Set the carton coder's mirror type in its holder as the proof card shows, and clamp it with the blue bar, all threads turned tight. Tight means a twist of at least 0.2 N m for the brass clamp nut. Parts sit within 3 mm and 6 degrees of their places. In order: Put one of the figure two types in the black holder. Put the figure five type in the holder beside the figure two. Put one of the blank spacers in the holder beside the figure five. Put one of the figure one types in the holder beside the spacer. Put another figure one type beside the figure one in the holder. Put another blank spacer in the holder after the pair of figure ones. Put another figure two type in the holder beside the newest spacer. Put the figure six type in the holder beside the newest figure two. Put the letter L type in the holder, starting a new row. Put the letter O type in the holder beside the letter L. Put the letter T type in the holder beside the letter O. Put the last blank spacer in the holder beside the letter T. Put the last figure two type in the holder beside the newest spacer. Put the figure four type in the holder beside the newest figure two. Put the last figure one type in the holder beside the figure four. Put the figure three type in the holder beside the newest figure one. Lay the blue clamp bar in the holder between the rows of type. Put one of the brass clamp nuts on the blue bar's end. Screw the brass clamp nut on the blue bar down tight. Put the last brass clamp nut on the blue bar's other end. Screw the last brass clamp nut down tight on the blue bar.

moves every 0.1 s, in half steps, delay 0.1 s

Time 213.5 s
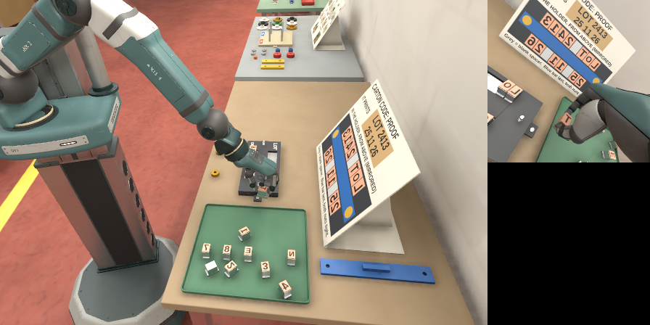C539 R508643410500600502597500477011t515529624i515566625m507544571e421525422

R529496628503480499500
R528498625503482499500
R525502616503484499500
R519512588502488501500
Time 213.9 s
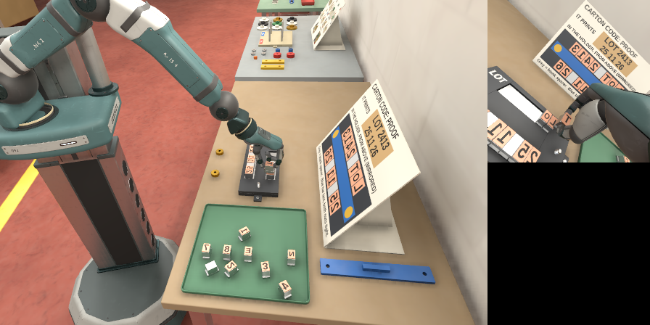C539 R514643435501600504600500491011t515529624i515566625m507544571e423526433

R513522557502492501500
R506532527
R500534506
R498524499
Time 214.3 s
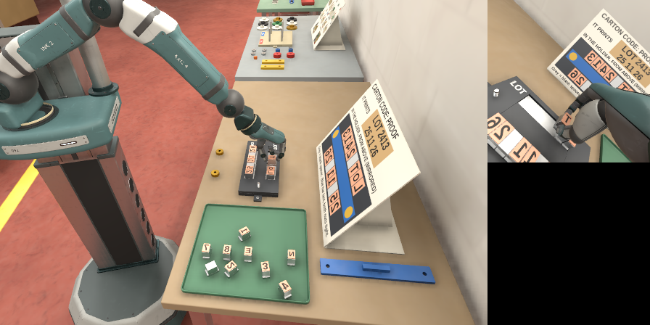C539 R516648445500600504600500496011t515529624i515566625m507544571e426531439

R498512499
hold
hold
hold
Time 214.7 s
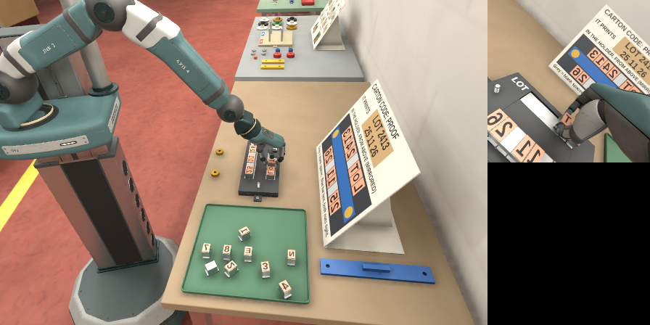C539 R516650444500600505600500496011t515529624i515566625m507544571e427533439

R498498499498496499500
R496500499496494501500
R497504497
R499508496
R500512494
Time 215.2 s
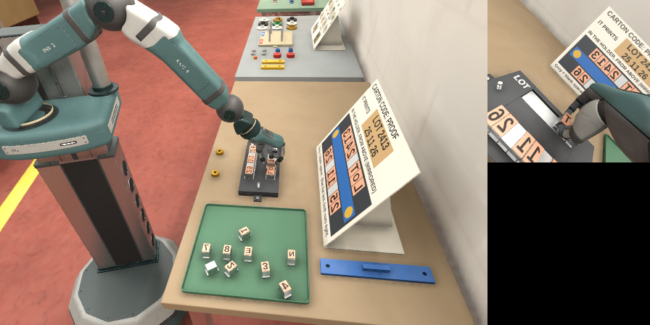C539 R516651444500600503600500498011t515529624i515566625m507544571e427533439

R499512496
R501510496
R501506496
R501504498500500500500
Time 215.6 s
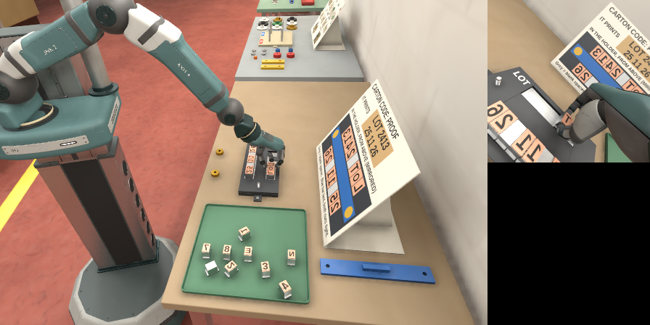C539 R516653443500600502600500498011t515529624i515566625m507544571e428535438

Ri501498500
hold
hold
Rt500501500i500499500
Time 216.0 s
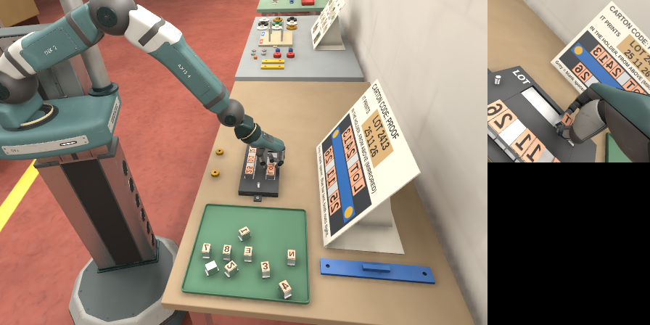C539 R516654443500600502600500498011t515529624i516565625m507543571e429535438

Rt500501500i499500500
Rt500498500i499502500
Rt500497500i500503500
Rt500498500
Rt500498500i500501500
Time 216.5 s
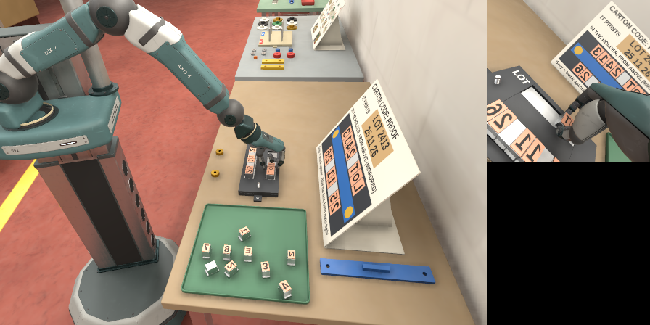C539 R516654443500600502600500498014t515527624i515567625m507543571e429535438

Rt500498500i500501500m500500502
Ri500501500
R499494502m500500502
R500482506m500500502
R496470501500502500500t500503500i500498500
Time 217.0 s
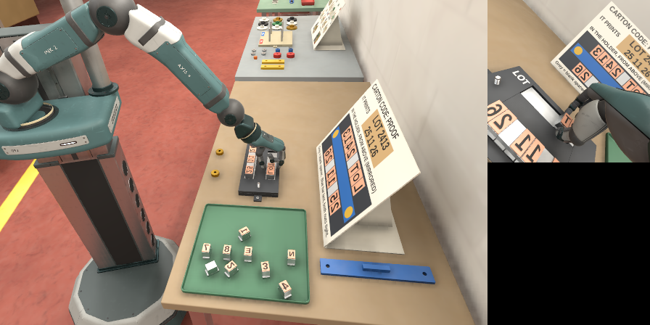C539 R516653443500600502600500498017t515524624i515569625m507543573e428535438

R485462482503506499500m500500499
R470468450504516499500t501502500i500499500m500500501
R454484415509526499500t500502500i500498500m500500499
R443498393509532497500t500499500i499500500m499500501
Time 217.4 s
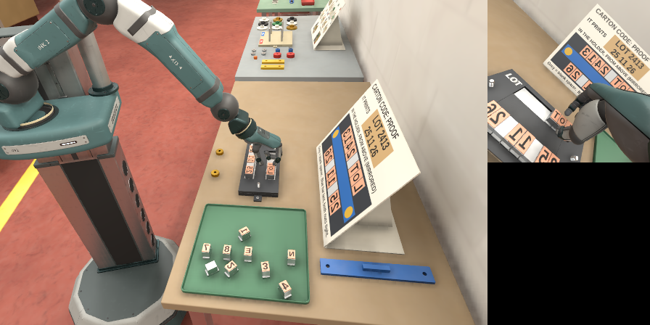C539 R512646437501600505600500490014t515527624i516568625m507543573e425529436

R440502383509536497500
R440502383509536497500i500501500
R441502384509536497500
R441504384509536497500
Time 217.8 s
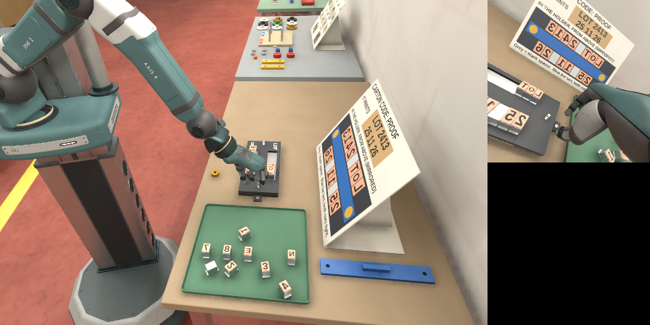C539 R500647415506599511594499466015t515526624i515568625m506543574e421523426

R441504384508536496500
R441504386508536496500
R441504386508536496500
R442502388508536496500
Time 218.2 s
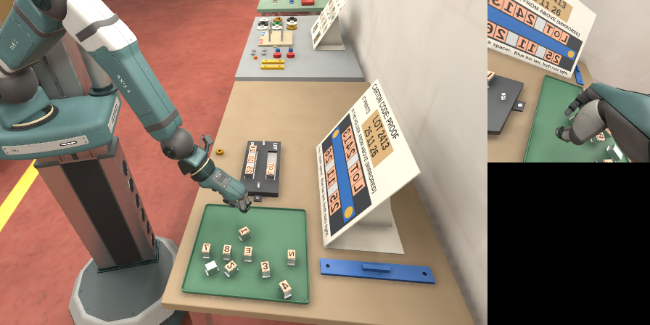C539 R489647392512598515582499442015t515526624i516568625m506543574e416521415

R442502388506536494500
R443502393506536494500
R445502398506534494500
R456502418506526496500
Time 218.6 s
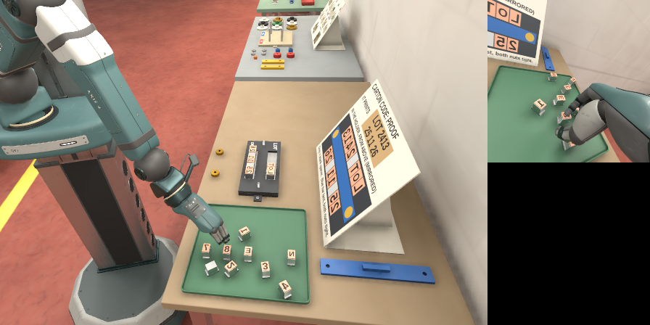C539 R478648370521596517564499423015t515526624i516568625m506543574e411520404

R469502446503516499500
R483500469501508498500
R491500482
R495500490500502500500
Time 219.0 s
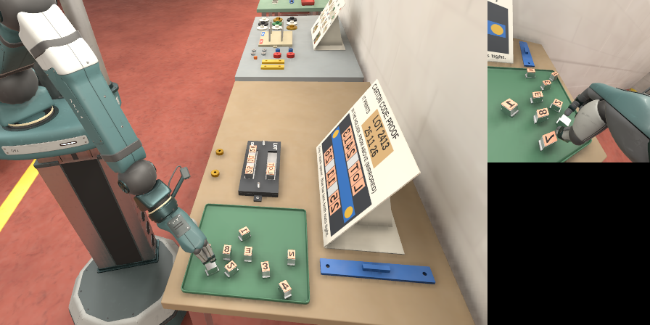C539 R473648361524596516555500417015t515526624i516568625m506543574e407521398

hold
hold
hold
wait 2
R502506494
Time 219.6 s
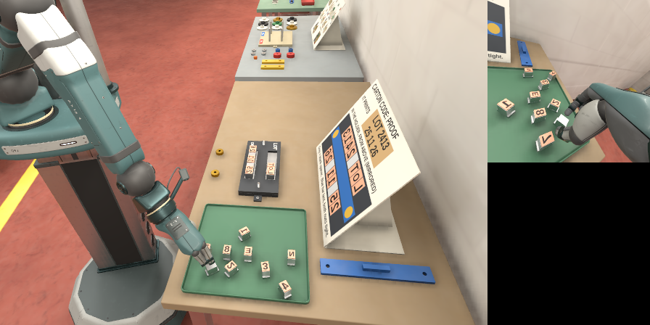C539 R472648360524596516555500416015t515526624i516568625m506543574e407521397

R506512487500502500500
R509518484
R509522484
R506524489
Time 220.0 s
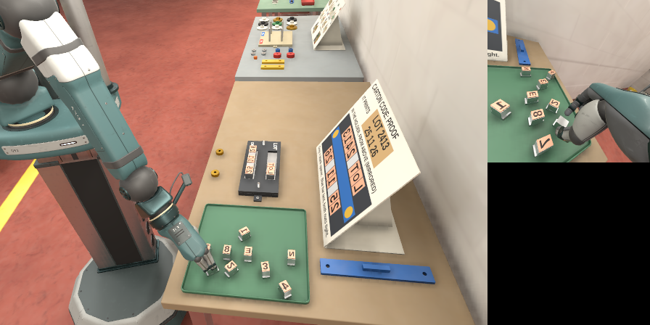C539 R474651357524596516554500416015t515526624i516568625m506543574e408523396

R502522494
R499516497
R498510499
hold
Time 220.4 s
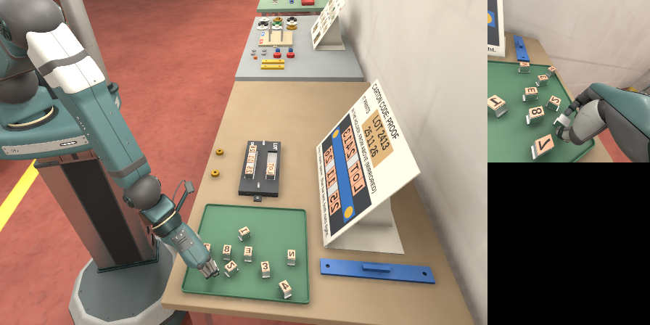C539 R474655356524596516554500416015t515526624i516568625m506543574e410527394

hold
Rt500504500i500496500
hold
Rt500504500i500496500
Rt500504500i500495500
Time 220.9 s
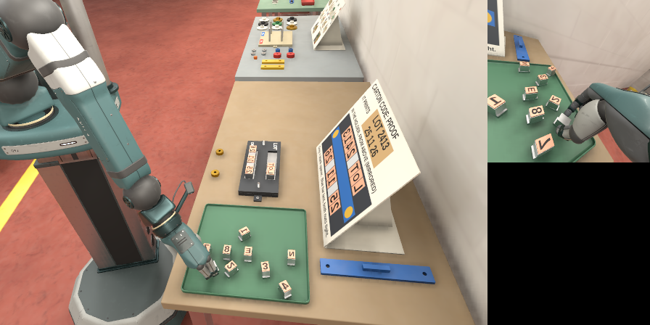C539 R474655356524596516554500416010t515529624i516565625m506543574e410528394

hold
Rt500503500i500495500
Rt500501499i500498499
Ri500498499m500500499
